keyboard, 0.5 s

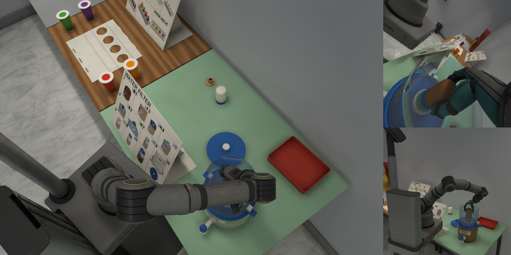R 56 948 332, 0 100 0, -55 0 84, 60, tips 12 3 104, 17 76 105, 3 75 105. Base. Camera 1199, -6 87 49, 100 7 0

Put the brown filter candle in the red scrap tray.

> r1 w2 e61
